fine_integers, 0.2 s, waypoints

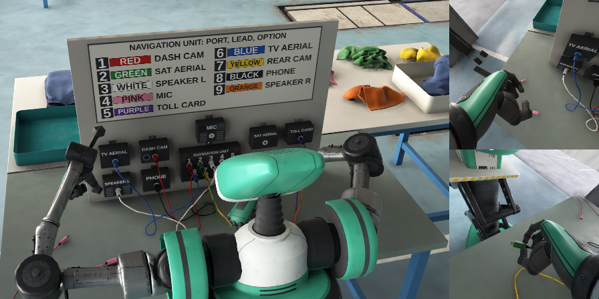R 361 -66 58, -26 -19 -95, -53 85 -3, 1, tips 17 34 106, 20 57 107, 7 45 63, -10 41 56, -22 41 51. L 458 387 249, 10 -40 -91, -62 -74 26, 10, tips 17 -29 106, 17 -65 108, 6 -44 74, -10 -40 66, -22 -40 59. Base. Camera -833 368 1272, 79 -23 -57, -25 -97 3
36059,-6625,5849,7716,-27197,1636,129,1679,3442,10610,2043,5687,10711,679,4453,6251,-1017,4134,5590,-2175,4131,5089,45813,38696,24942,26174,-8812,3193,1025,1723,-2910,10646,1744,-6512,10784,618,-4357,7413,-977,-4007,6585,-2173,-3957,5899,0,0,0

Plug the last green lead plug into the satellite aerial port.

37711,-6670,8518,10607,-26339,2599,0,1993,4847,9805,2128,4376,9957,680,4408,6281,-989,4260,5590,-2129,4103,5107,45879,38739,24861,26169,-8807,3179,1079,1759,-2864,10620,1727,-6585,10850,611,-4359,7457,-984,-4020,6537,-2135,-3971,5869,-7,-4,-2
